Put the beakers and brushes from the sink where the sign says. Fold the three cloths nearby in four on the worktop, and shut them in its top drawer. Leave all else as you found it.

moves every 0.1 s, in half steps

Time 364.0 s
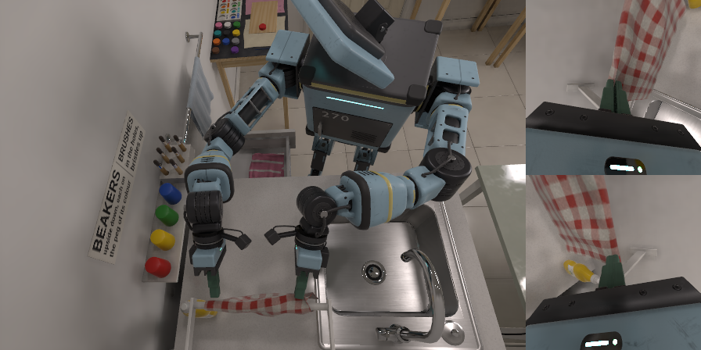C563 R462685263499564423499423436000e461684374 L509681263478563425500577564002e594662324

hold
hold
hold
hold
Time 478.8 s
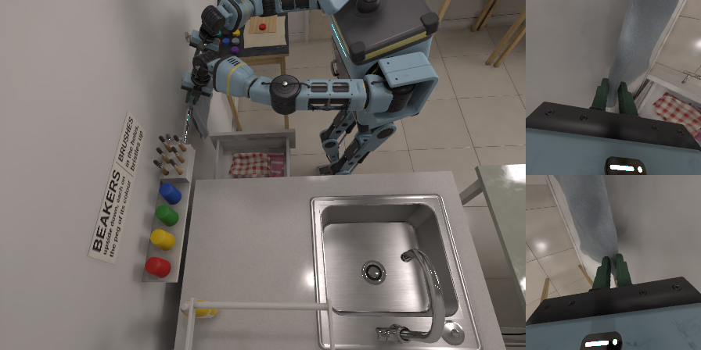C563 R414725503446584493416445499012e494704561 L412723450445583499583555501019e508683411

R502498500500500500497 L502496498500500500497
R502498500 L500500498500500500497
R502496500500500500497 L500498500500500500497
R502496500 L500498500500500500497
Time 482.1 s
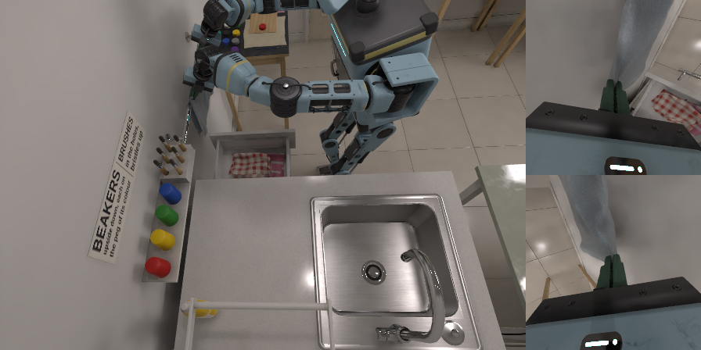C563 R417719503445583493417445499002e494702562 L415717450445583499583555501002e508679405

R513466499501500504504 L515466499499500504504
R513462499501500506500 L517462497499500504500
R513462497 L516466499499500504500
R513460499499500504500 L517464497501500504500
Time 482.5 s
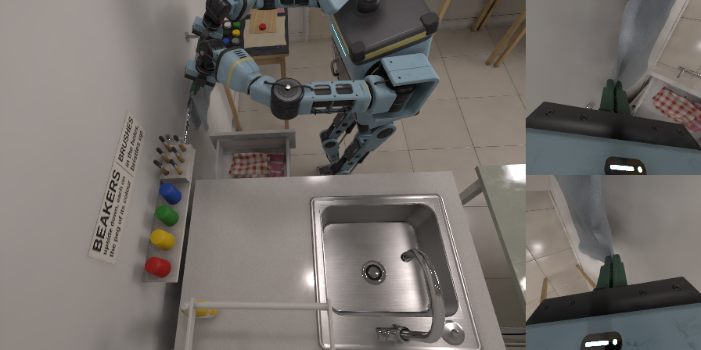C563 R420710503442581493419441499002e494699563 L419709450441581499581559501002e509676400

R513460497499500506500 L516462499501500504500
R517462497501500506500 L517464497499500504500
R519464496501498506500 L521464498499500506500e507476479
R524464493500498508500 L526466493501498506500e509474469
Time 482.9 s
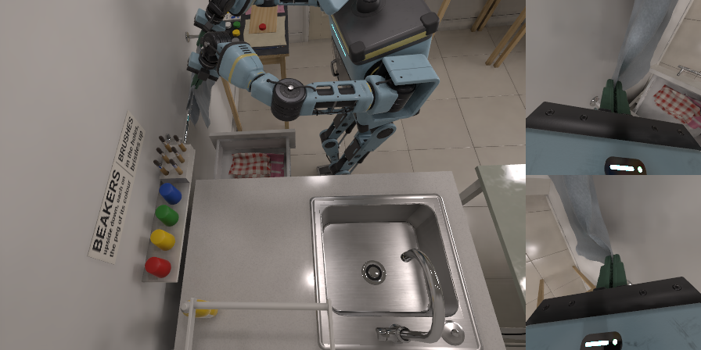C563 R423703502438578492422438499002e494696564 L423702450439579499579561501002e510671396

R531466488498496510500 L531470490501498506500
R536468485498496510500 L533472487500498508500
R536468485498496508500 L535468487500498508500
R536468485500496508500 L535470487498496508500
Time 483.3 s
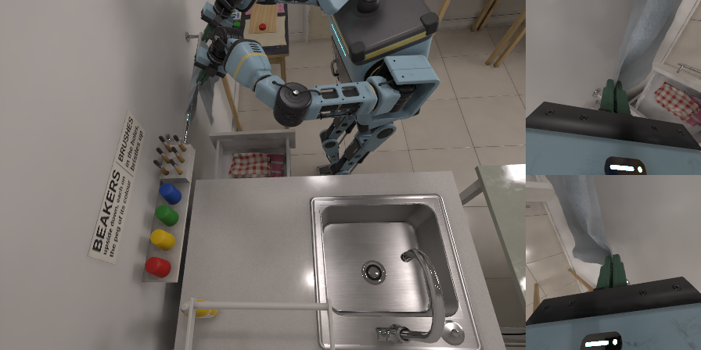C563 R431695499433574490426433498002e495694566 L430696447434575498575566502002e512667388

R534470483500494510500 L535472487498496508500
R534470485498496510500 L535472487500498508500
R536468485498496510500 L535470487500498508500
R536466483498496510500 L535470487500496508500
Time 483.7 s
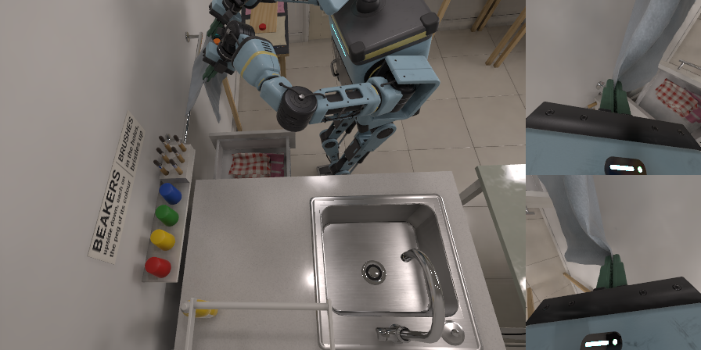C563 R439687496427567486432426496002e495693566 L439689444429570496570571503002e515664381

R534468485498496508500 L537470487500496508500
R527476487499496506500 L535470487498498508500
R520484492499496506500 L535472489498498508500
R511492496 L529478490501496506500
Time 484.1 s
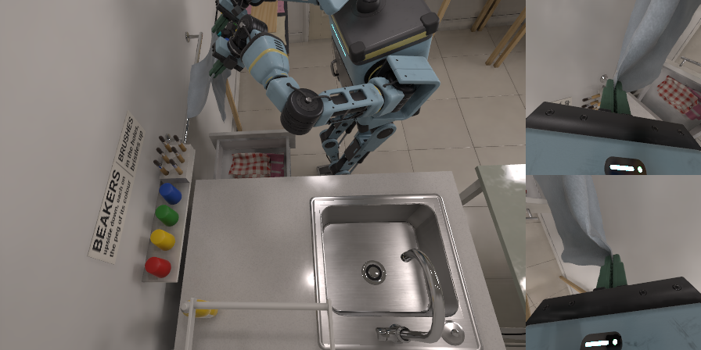C563 R445683494425564483436424495002e494691566 L446683442425566494566575504002e518661376

L520484492501498506500
L509492496
hold
hold
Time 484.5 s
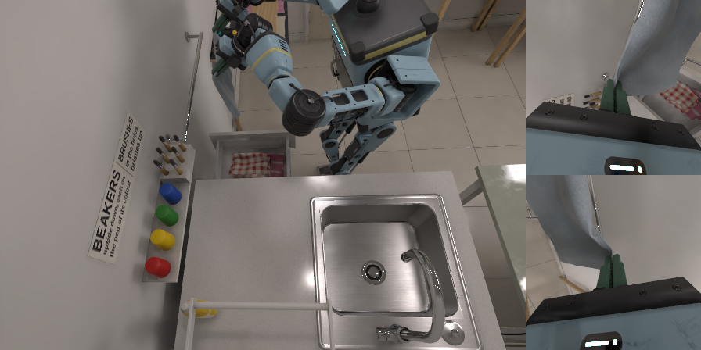C563 R445683493425564483436423495002e494691566 L449681441424564494564576505002e519660374

L500500500
hold
hold
hold
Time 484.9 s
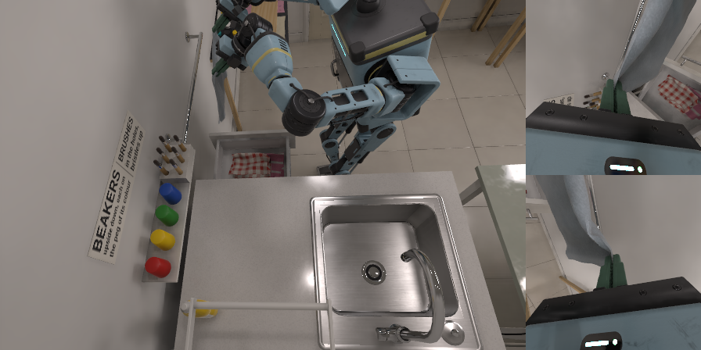C563 R445683494425564483436423495002e494691566 L449681441424564494564576505002e519660374

hold
hold
hold
hold
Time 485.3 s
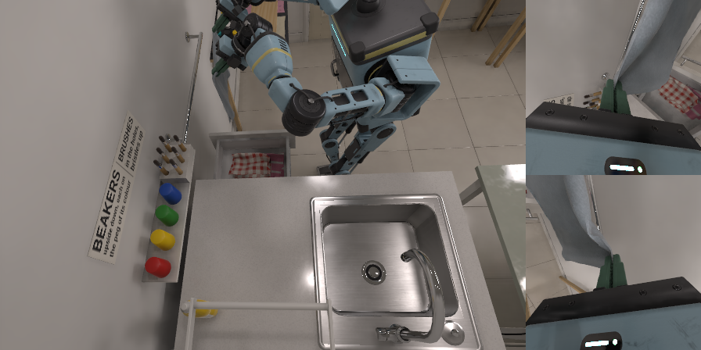C563 R445683494425564483436423495002e494691566 L449681441424564494564576505002e519660374

hold
hold
hold
hold
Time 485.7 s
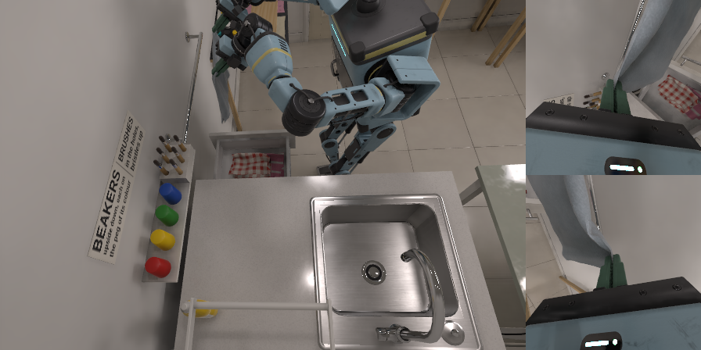C563 R445683494425564483436423495002e494691566 L449681441424564494564576505002e519660374

hold
hold
hold
B501500503
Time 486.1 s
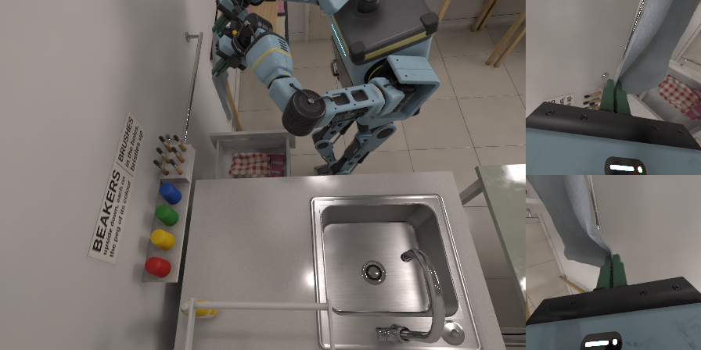C563 R445683493425564483436423495002e494691566 L449681441424564494564576505002e519660374

B503501512
B506504526
B510506541
R497500493502500500500 B513508553
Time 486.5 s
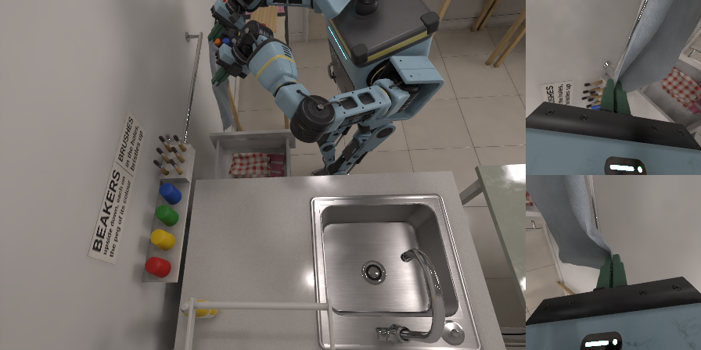C563 R442682482426564478437423491002e486691558 L450681430424564488564577509002e524660368

B515509563
B517510569
B517510572
B517510571
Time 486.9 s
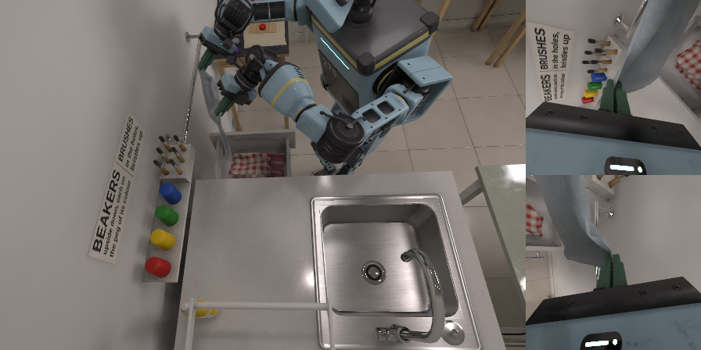C563 R436683442433564462440423476002e464691530 L456681393429564472560577524002e540660351

B515510566
B513509558
B511507546
B508504533
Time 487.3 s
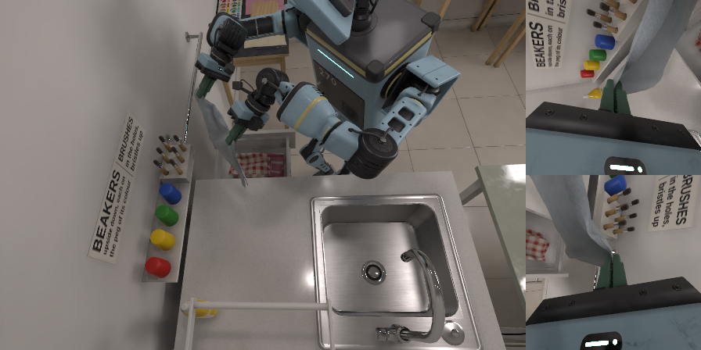C563 R438682413440564452445423467002e451691502 L466681368434564461555577533002e557660340

B504502518
hold
hold
hold
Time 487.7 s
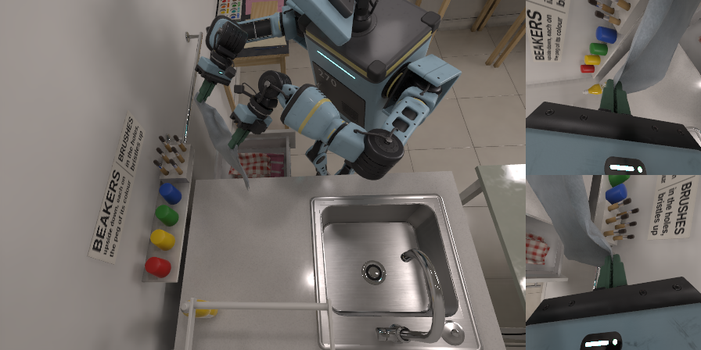C563 R439682410441564450446423466002e449691497 L467681366435564459555577534002e560660339

R500500500
hold
hold
hold
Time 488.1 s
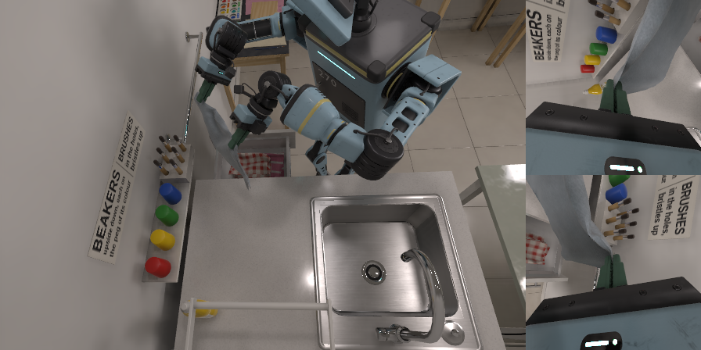C563 R439682410441564450446423466002e449691497 L467681366435564459555576534002e560660339

hold
hold
hold
hold
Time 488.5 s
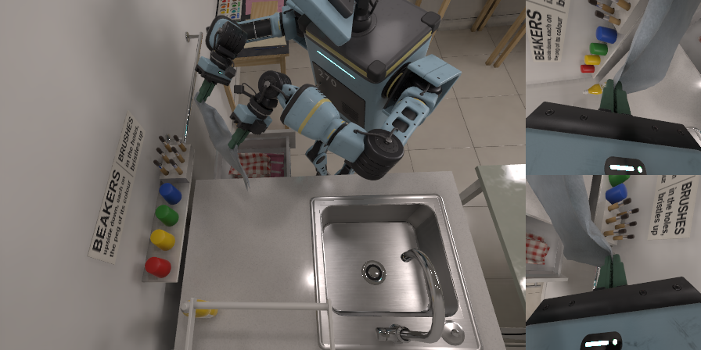C563 R439682410441564450446423466002e449691497 L467681366435564459555576534002e560660339

R500504490500502500500 L498504489500502500500
R499508477 L494506478
R497512465500504500500 L489512463500504500500
R497514456498506500500 L486514452500506500500
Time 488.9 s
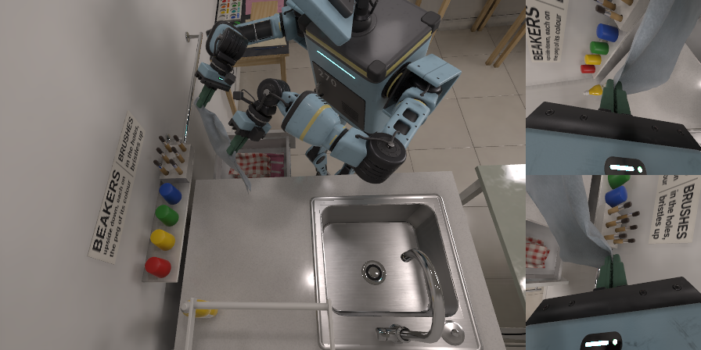C563 R439684405440564452445423467002e449691493 L465683360434565461556576533002e562662337

R498516453498506500500 L486516450500508500500
R498516451498506498500 L486514450500508500500
R496516452498506498500 L486514452500506500500
R496516452498506500500 L486514450500506498500
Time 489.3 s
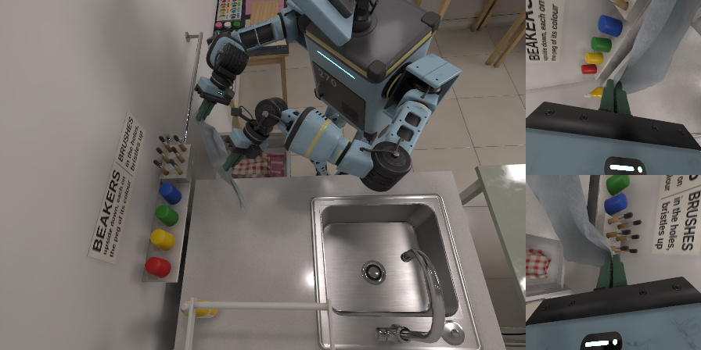C563 R438688394439564454442424471002e451692484 L462686349433565464558576530002e565666333

R496516452500506500500 L486516452500508498500
R498516453500506500500 L486514452500508500500
R498516453498506500500 L488514450500506500500
R498516453498506500500 L488514450500506500500
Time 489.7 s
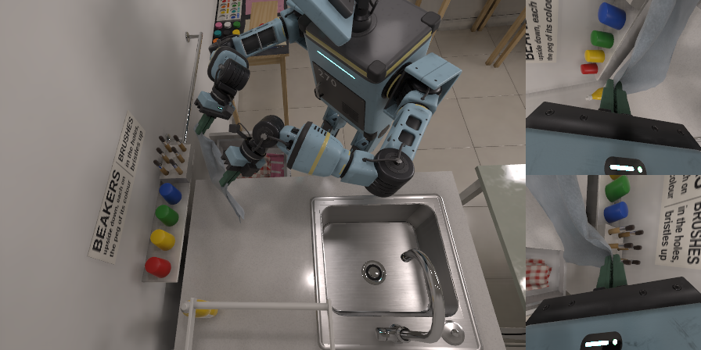C563 R438691385437564457441424473002e454692475 L460689340432566468560575527002e568670331

R498516453498506498500 L486514452500506500500
R496514452498506498500 L486516452500506500500
R496516452498506500500 L486514450500508500500e505508495
R498514453498506500500 L486514450500508500500e503506497
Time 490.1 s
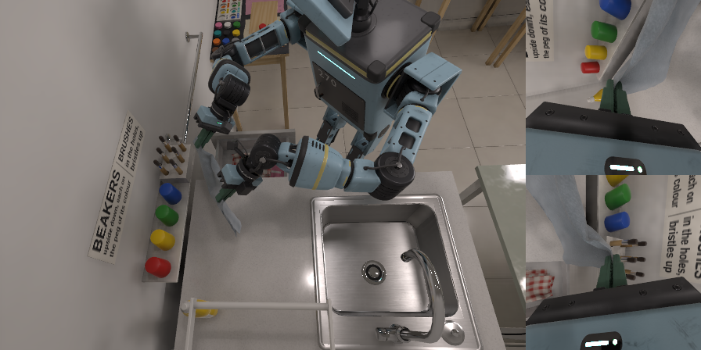C563 R437696373436565459438425477002e457692466 L456692327430566472562575523002e569673330

R498516453498506500500 L486514452500506500500
R498514453498506500500 L486516452500506500500
R498516453498506500500 L486516452500508500500
R496514452498506500500 L486514452500508500500
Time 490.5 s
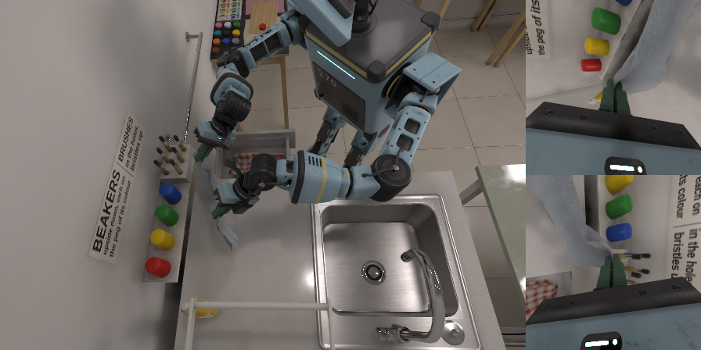C563 R437699363434565462437425481002e463692456 L453695317429566476563575520002e568675330

R498516451498506500500 L488514452500506500500
R498516453498506500500 L488516450500506500500
R498516453498506498500 L486514450500506500500
R495514454498506498500 L486514452500506500500
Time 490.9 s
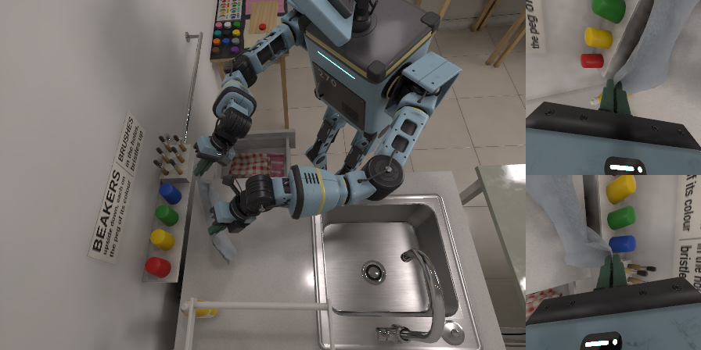C563 R436703352433566465435426484002e470690447 L450698306428566480564575517002e565678331

R496510462500506500500 L486516452498506498500
R498506473 L485514454500506498500
R501502486 L489510463500506500500
R501502496498500500500 L493508474
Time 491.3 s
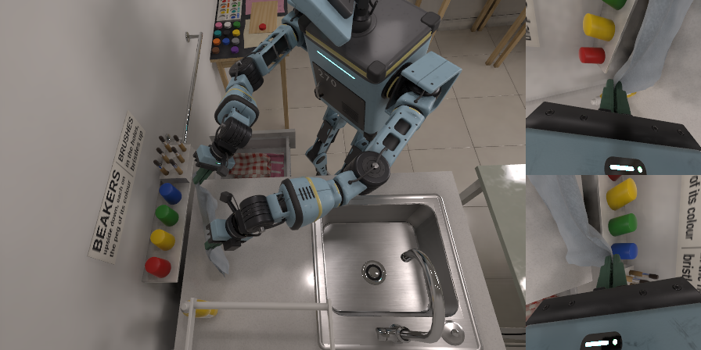C563 R436704348433566467435426485002e476688441 L448701298428567483565574515002e558680336

L497504485
hold
hold
L500500500
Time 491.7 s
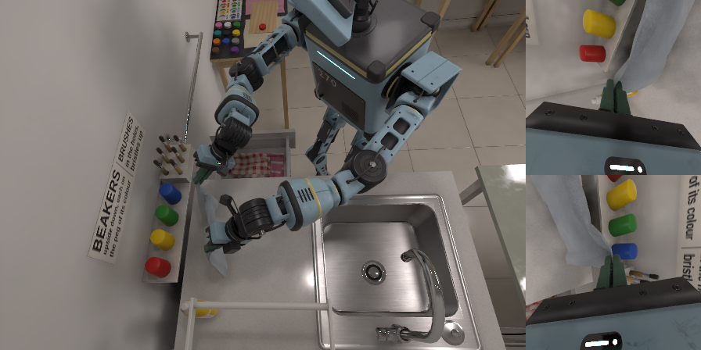C563 R436704347433566466435426486002e476688441 L447701296428567482565574514002e556680337

hold
L500500500500502500500
L500500500
hold
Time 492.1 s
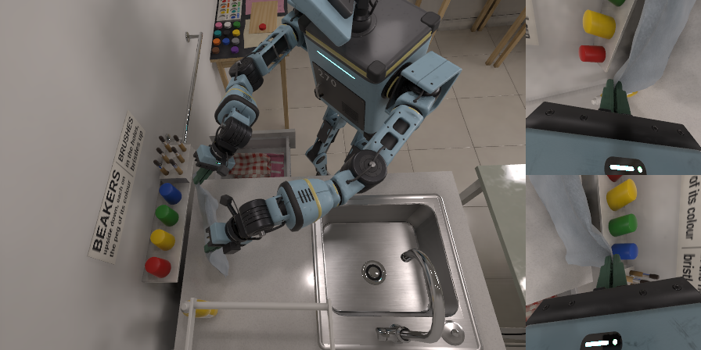C563 R436704347433566466435426486002e476688441 L447701296428567483565574514002e556680337

hold
hold
hold
hold
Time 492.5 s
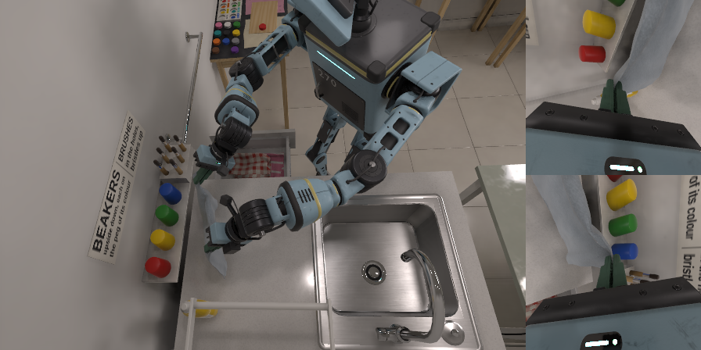C563 R436704347433566466435426486002e476688441 L447701296428567483565574514002e556680337

hold
hold
hold
hold
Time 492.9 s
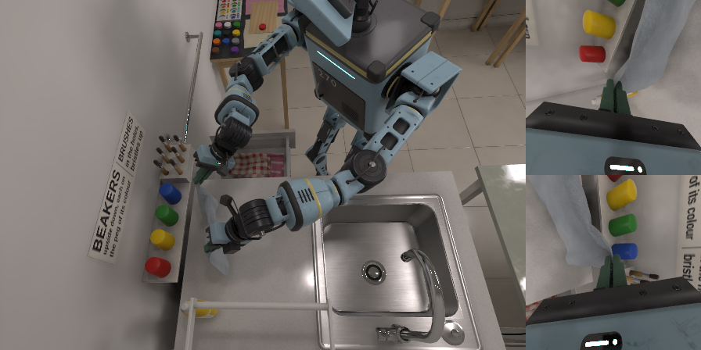C563 R436704347433566466435426486002e476688441 L447701296428567483565574514002e556680337

hold
hold
hold
hold
R504504501 L504504501500500498500
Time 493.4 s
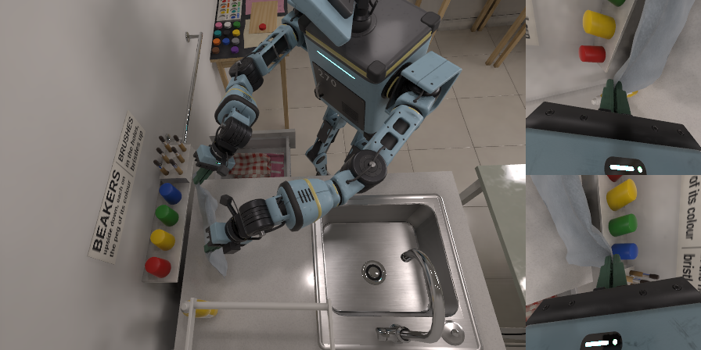C563 R436704347433566466435426486002e476688441 L447701296428567483565574514002e556680337

R508510502500502498500 L508510502
R512516502501502496500 L512516501501500496500
R516518503501500494500 L516520501501500494500
R520518504501500494500 L518518504
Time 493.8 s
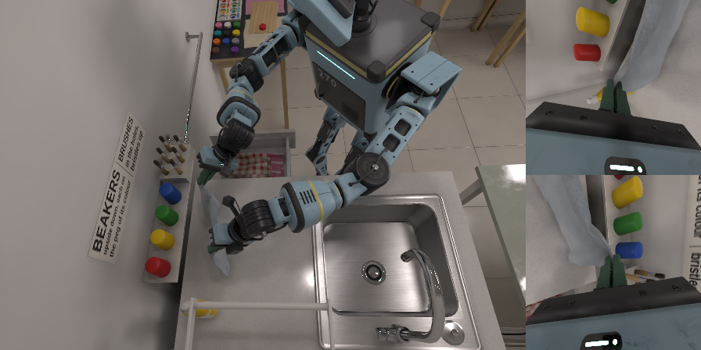C563 R439707348434567467433427486002e475690441 L450704296429569483567572514002e558681336

R520516504 L520514504501502496500
R522512505501500496500 L522510505501502496500
R522508505 L522508505501500496500
R520508504501500496500 L522508505e524498485
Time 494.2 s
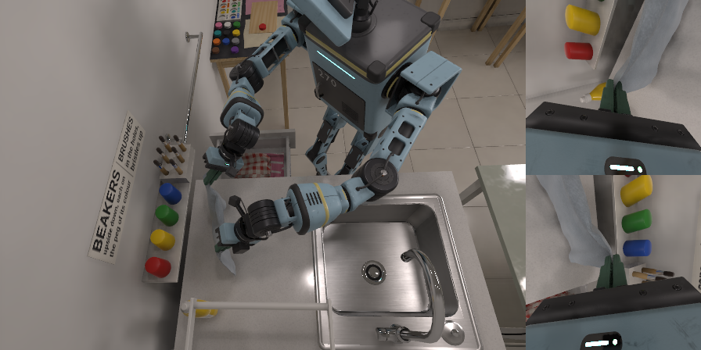C563 R443710349436569467431429486002e475692442 L454707297431571484569571514002e563682332

R520510504 L522508505500500498500e526496485
R522508505501500496500 L522506505501500496500
R522510505 L522510505
R520508504 L520508502501500496500
